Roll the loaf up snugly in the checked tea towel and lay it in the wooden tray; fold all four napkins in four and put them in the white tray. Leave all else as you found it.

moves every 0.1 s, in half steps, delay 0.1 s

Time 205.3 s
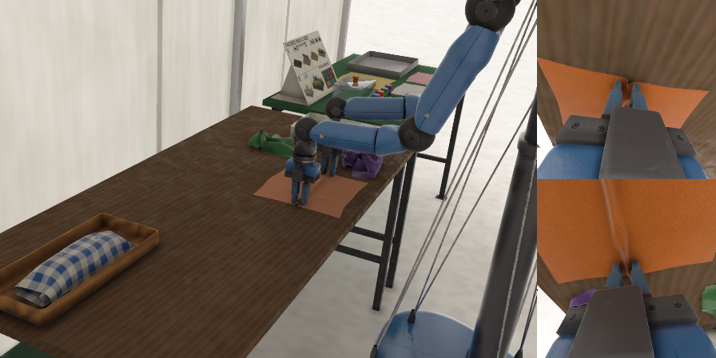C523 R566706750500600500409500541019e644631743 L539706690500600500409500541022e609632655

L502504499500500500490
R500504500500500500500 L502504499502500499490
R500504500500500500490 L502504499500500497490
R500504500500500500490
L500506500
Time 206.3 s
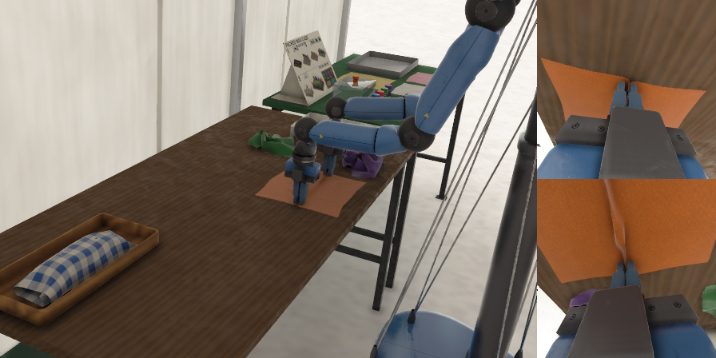C523 R566706750500600500409500541006e644631743 L539706690500600500409500541008e609632655

hold
hold
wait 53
R503488500 L502488499
R504472499 L503472498
R506460498 L506462495500500500495
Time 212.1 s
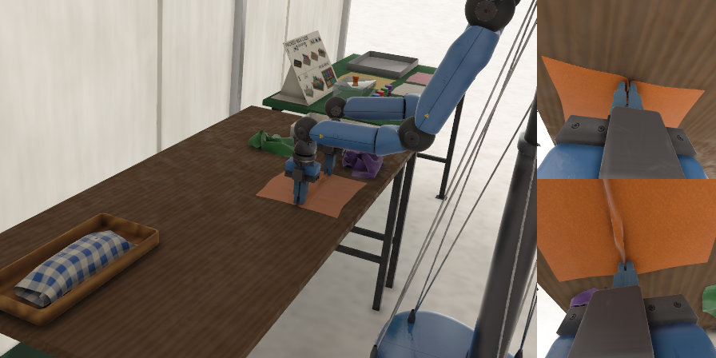C523 R566704750500600499409501541002e645631743 L539704690500600500409500541005e610633654

R509456495501500502500 L511456494
R514452492502500503500 L514452495501502504500
R515450491504500505500 L515450493503502508500
R514458492504500505500 L514458492502500506500
R509480495502500503500 L508480494
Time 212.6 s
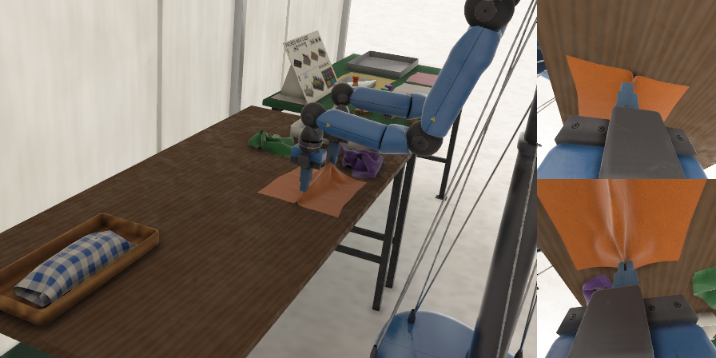C523 R569691748497600501409497541002e651633742 L542691688497600502409496542000e616635651

L502496499500500500500
hold
R498500501
hold
hold
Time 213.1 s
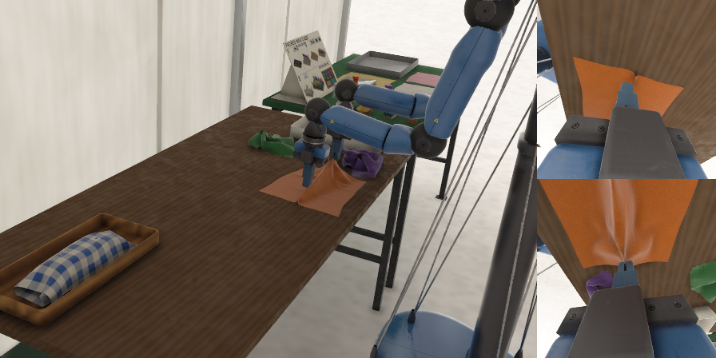C523 R570690748496600502409496541002e652634742 L543690688496600502409496542000e616635651

hold
L498510507499502498515
L493520513498506497529
L491524517499508496500
R500500500 L492524516500506497540
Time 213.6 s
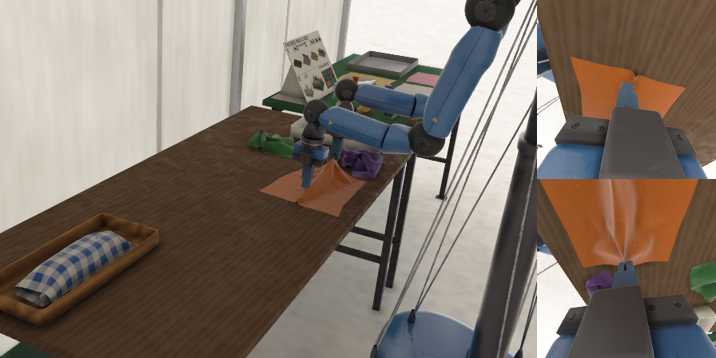C523 R570690748496600502409496541002e652634742 L542693690498600501410498545011e613634653

L492522516499506498500
L494520515498506497500
L496512508499504498500
hold
hold
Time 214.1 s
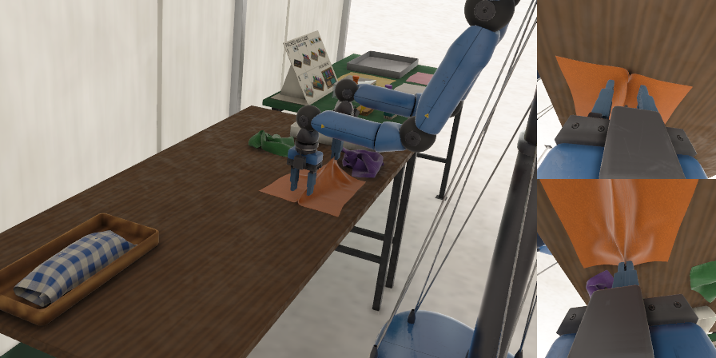C523 R570690748496600502409496541002e652634742 L540698693500600500413500549043e610632655

hold
L500500500
L500504500
L500526500
L500548500
L500538500
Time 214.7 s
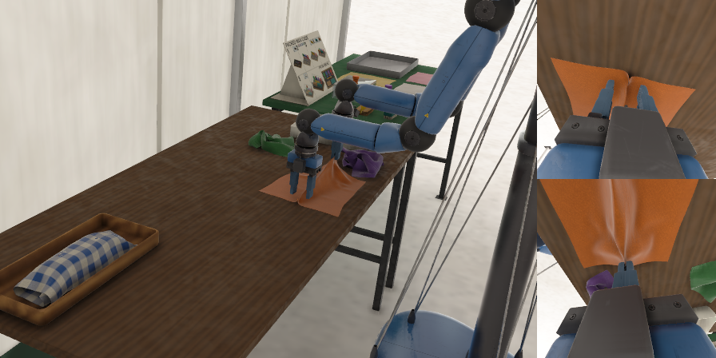C523 R570690748496600502409496541002e652634742 L540703693500600500413500549043e609632655

L500516500
L500506500
L500504500
hold
hold
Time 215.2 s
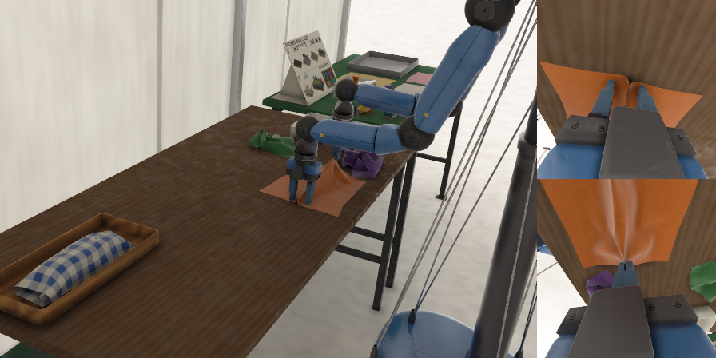C523 R570690748496600502409496541002e652634742 L540706693500600500413500549043e609632656

L500504500502500499490
L502504499502500499490
L502504499500500500490
hold
L500504500500500500503
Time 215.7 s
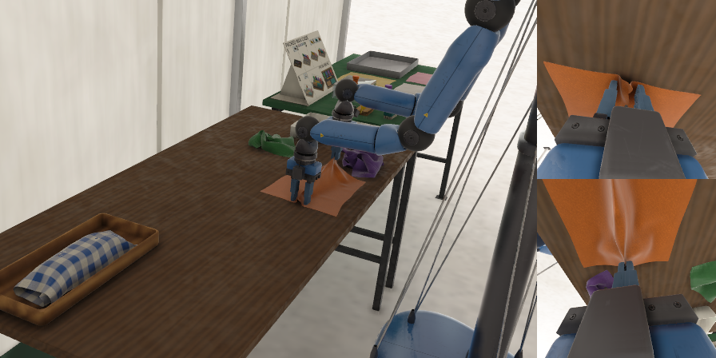C523 R570690748496600502409496541002e652634742 L540706693500600500413500549034e609632655

hold
hold
L502504499500500500490
L502504499500500500490
L502504499500500500490
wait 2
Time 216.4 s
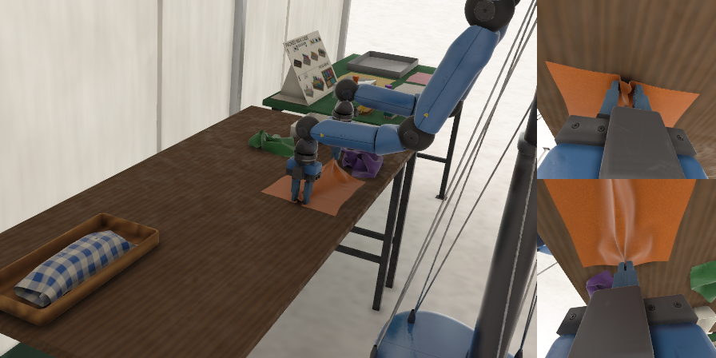C523 R570690748496600502409496541002e652634742 L540706693500600500413500549027e609632655

L500504500502500499503
L500504500500500497493
hold
hold
hold
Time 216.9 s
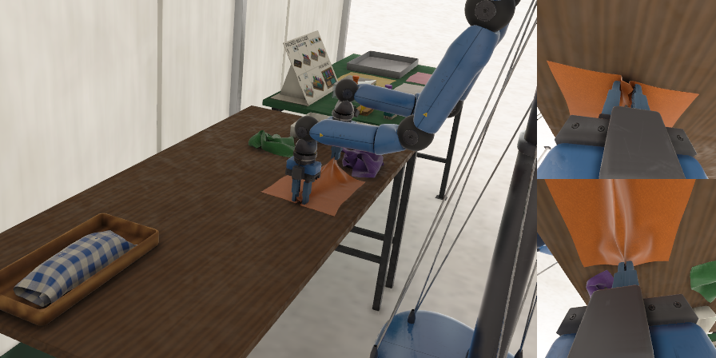C523 R570690748496600502409496541002e652634742 L540706693500600500413500549020e608632656

L503504500500500500500
hold
L502504499500500500492
hold
hold
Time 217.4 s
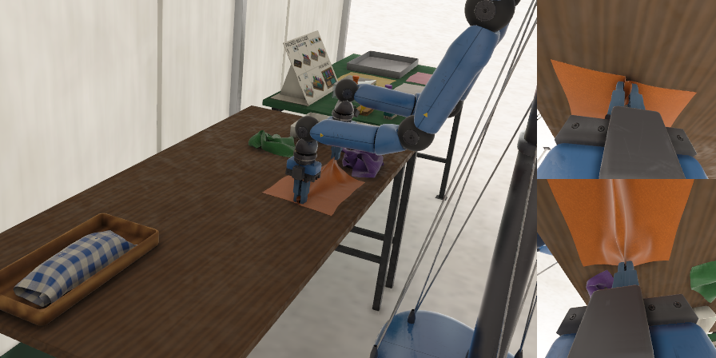C523 R570690748496600502409496541002e652634742 L540706693500600500413500548012e609632656

hold
L502504499500500500495
hold
L502504499499502498504
hold
L502504499500500500495
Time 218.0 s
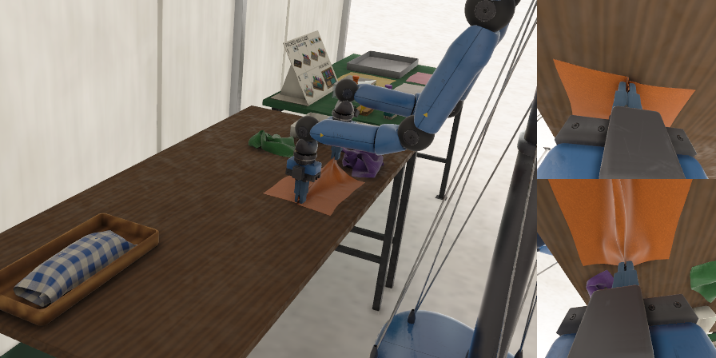C523 R570690748496600502409496541002e652634742 L540706693500600500413500549005e609632656

hold
hold
hold
hold
hold
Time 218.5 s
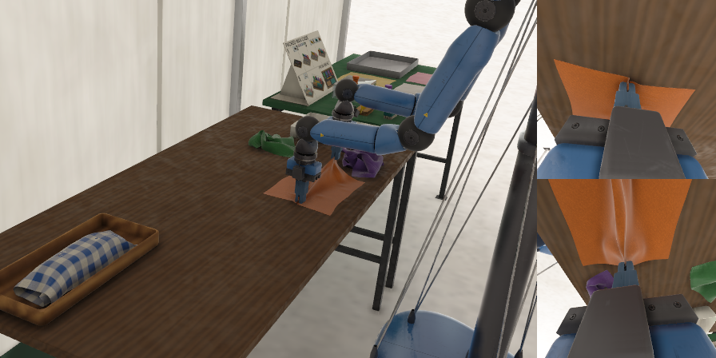C523 R570690748496600502409496541002e652634742 L540706693500600500413500549002e609632656

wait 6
R500500500500502500500 L503496498
R502500499500504500500 L504486495501498502500
R503498498501506502500 L504476492
R506498498 L508468491501498502500
R506496498498504501500 L510462490501496502500
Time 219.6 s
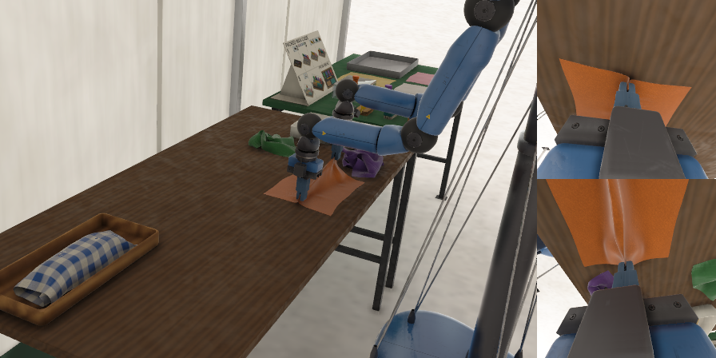C523 R571690748496600503410495544002e653634742 L541701692498600501412498548002e612633654

R508494497498506501500 L511458489501496502500
R512480493502502503500 L516448485504498505500
R517462489504496505500 L521440481505496506500
R525448486502496506500 L530436477503496508500
R532442483503496508500 L538436473503496508500
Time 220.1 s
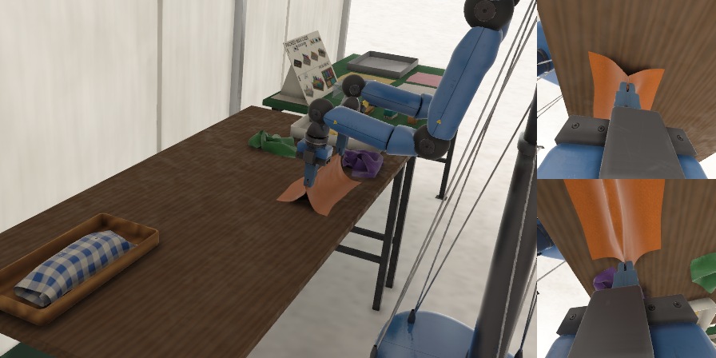C523 R575682745492600504411491544002e659635741 L546686687493600504411492545002e621636648

R538448478505496509500 L543444474506496511500
R543458477507498512500 L548456473505498514500
R550464476508500514500 L552462472505498514500
R556466474508500514500 L555466473507498515500
R556474472507498515500 L556476472507498515500
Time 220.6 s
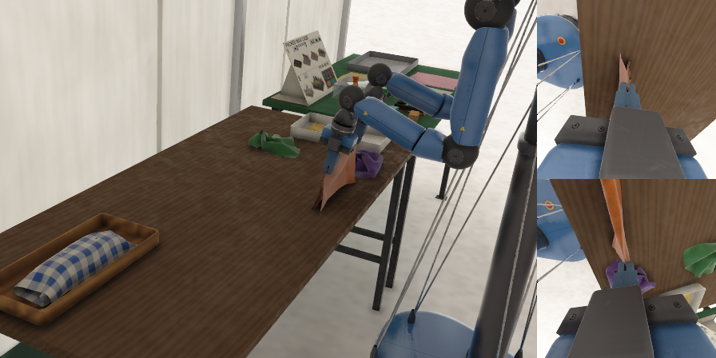C523 R587670739480597510412478542002e675637740 L560673680480598509412478542002e640637639

R556484472505498514500 L555484473508500514500
R553492474506500511500 L552492472506500511500
R552498475503500508500 L549498475503500508500
R550502476502500506500 L547500476503500508500
R548502478503500508500 L546502477503500508500
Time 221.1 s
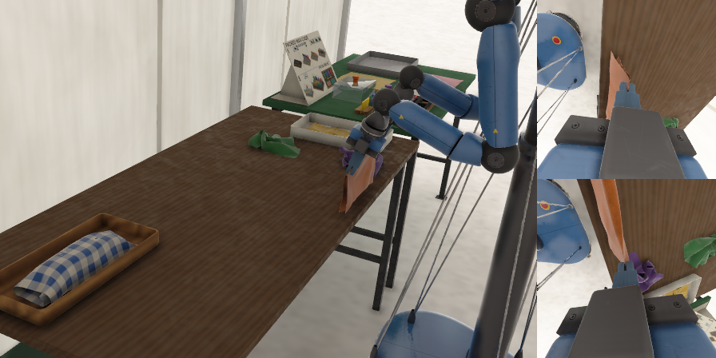C523 R603667732470594514414467540002e693636745 L574671673471595514414467540002e661633628

R547504476503500508500 L546504477502500506500
R545504480504500505500 L542504480502500506500
R527502489 L526502488
R508502497 L508500497501500502500
R498502501500502500500
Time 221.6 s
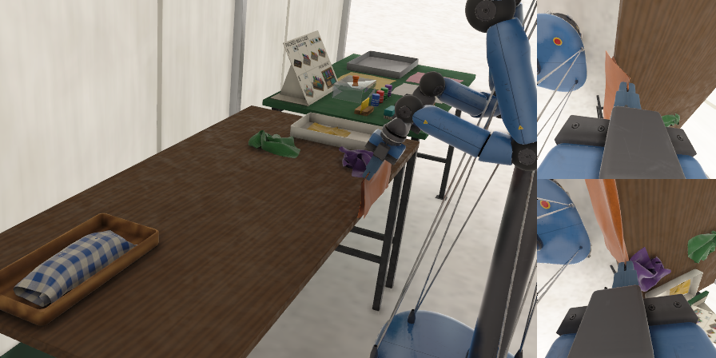C523 R612668727466593516416463539002e701633752 L583672669467593516416463539002e672627621

hold
hold
hold
hold
L502500499
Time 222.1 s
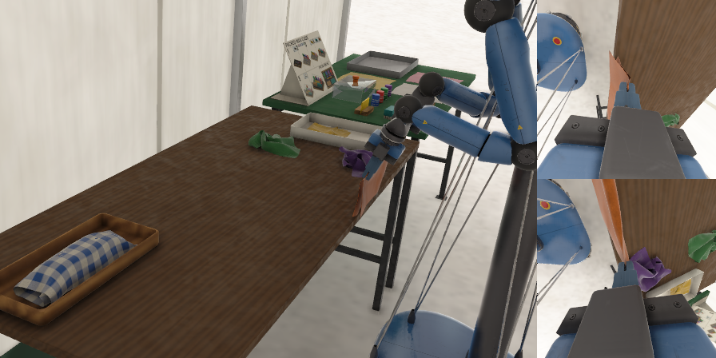C523 R611668728466593516416463540002e701633752 L583672669467593516416463539002e672627621

L500502497
L500502497
hold
hold
hold
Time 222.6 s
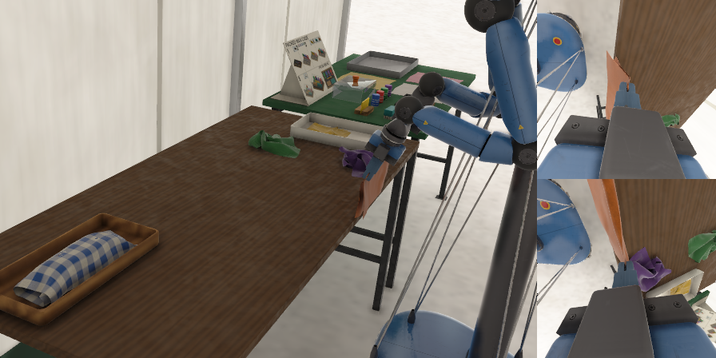C523 R611668727466593516416463540002e701633752 L583672668467593516416463539002e672627621

hold
hold
hold
hold
hold
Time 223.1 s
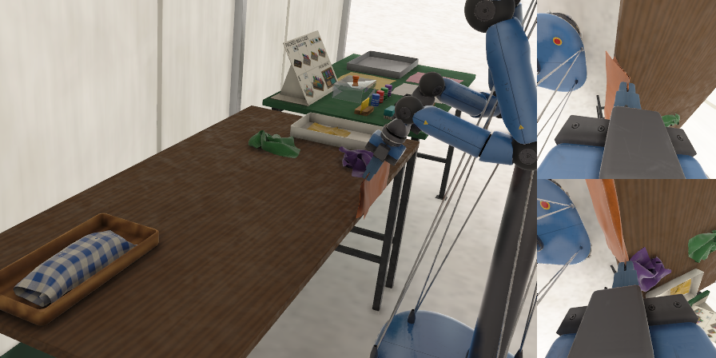C523 R611668727466593516416463540002e701633752 L583672668467593516416463539002e672627621

hold
hold
hold
hold
hold
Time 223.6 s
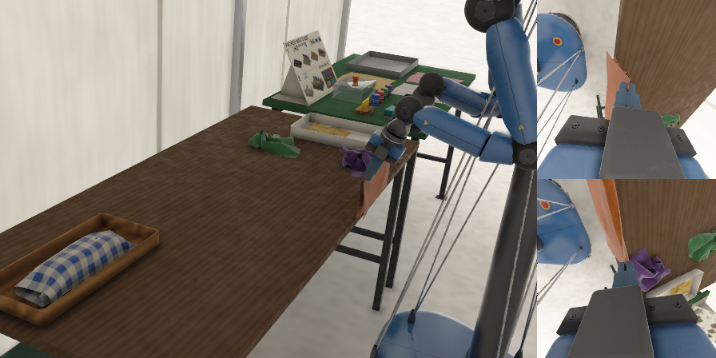C523 R611668727466593516416463540002e701633752 L583672668467593516416463539002e672627621

hold
hold
hold
hold
R500530500498500497500 L502530499498500497500
R502558499497500492500 L503560498497500492500
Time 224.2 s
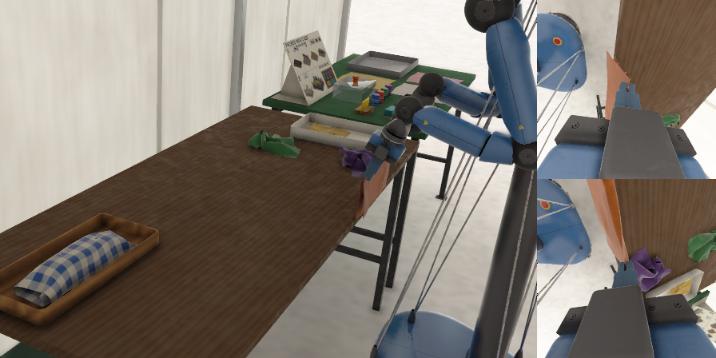C523 R611669727467593516416463540002e701633751 L583673668467593516416463539002e672627621

R500564500497500492500 L502566499497500492500
R497560502497500492500 L500560500497500492500
R488556504495500491500 L494552502495500491500
R477550510494500489500 L484544505494500489500
R464542515493500488500 L472538509493500488500
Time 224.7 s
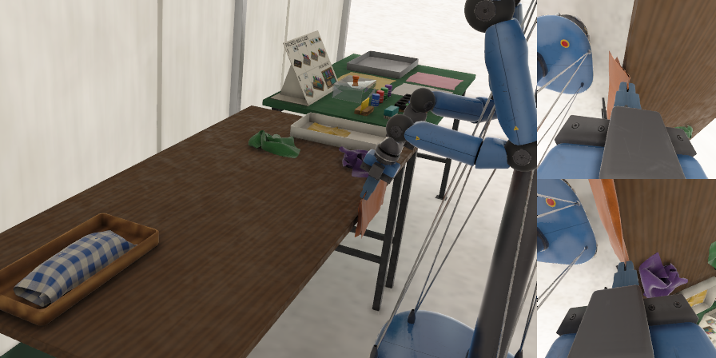C523 R610686728475596512413472541002e698634748 L582690669475596512413472541002e666630625

R453534521493500488500 L463532514495500486500
R449528522495500486500 L459524516495500486500
R449522522496500488500 L456516519493500488500
R448516525496500488500 L450510521494500489500
R447514526494500489500 L449508522494500489500
